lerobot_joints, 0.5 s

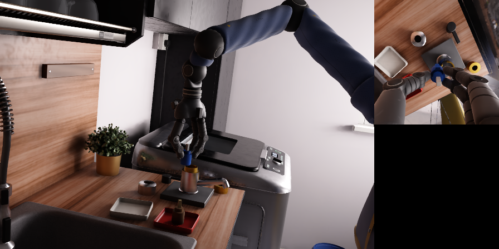R joints 134 35 -130 115 -66 27 -74, 693 -224 161, -2 -1 -100, -55 -83 2, 25, tips 0 -24 176, 15 23 178, -15 23 178. Torso joints 637. Camera 400 975 490, 24 -95 -19, -96 -26 11
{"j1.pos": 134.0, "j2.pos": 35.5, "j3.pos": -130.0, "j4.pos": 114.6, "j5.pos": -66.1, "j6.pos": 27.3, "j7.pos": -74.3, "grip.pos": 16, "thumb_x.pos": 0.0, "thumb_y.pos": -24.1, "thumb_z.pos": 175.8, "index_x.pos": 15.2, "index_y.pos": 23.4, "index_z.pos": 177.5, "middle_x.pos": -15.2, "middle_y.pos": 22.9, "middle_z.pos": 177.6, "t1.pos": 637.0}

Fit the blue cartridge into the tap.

{"j1.pos": 134.3, "j2.pos": 37.7, "j3.pos": -130.3, "j4.pos": 116.4, "j5.pos": -68.6, "j6.pos": 25.9, "j7.pos": -105.4, "grip.pos": 7, "thumb_x.pos": 0.0, "thumb_y.pos": -11.8, "thumb_z.pos": 171.5, "index_x.pos": 15.2, "index_y.pos": 12.7, "index_z.pos": 174.4, "middle_x.pos": -15.2, "middle_y.pos": 13.3, "middle_z.pos": 175.0, "t1.pos": 636.5}
